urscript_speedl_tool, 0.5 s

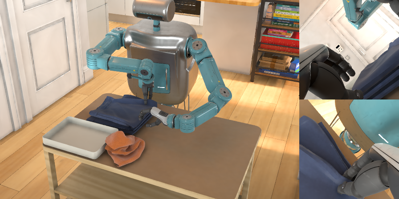R -18 968 1788, -8 96 -26, 28 27 92, 1, tips 15 36 126, 20 51 126, 4 53 126. L -22 955 1564, -68 67 31, 60 75 -28, 30, tips 15 -24 124, 21 -69 125, 4 -69 126. Base. Camera 1829, 0 47 88, 100 0 0

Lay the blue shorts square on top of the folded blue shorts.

speedl(in_tool([0.002, -0.002, 0.000, 0.00, 0.00, 0.00]), a=5) # right
rq_move(228) # right
set_thumb([-0.003, -0.049, 0.009]) # right
set_index([0.000, 0.042, 0.005]) # right
set_middle([-0.001, 0.035, 0.003]) # right
speedl(in_tool([0.000, 0.000, 0.000, 0.00, 0.00, 0.00]), a=5) # left
rq_move(175) # left
set_thumb([0.000, 0.000, 0.000]) # left
set_index([0.000, 0.000, 0.000]) # left
set_middle([0.000, 0.000, 0.000]) # left
set_base([0.000, 0.000, 0.000])
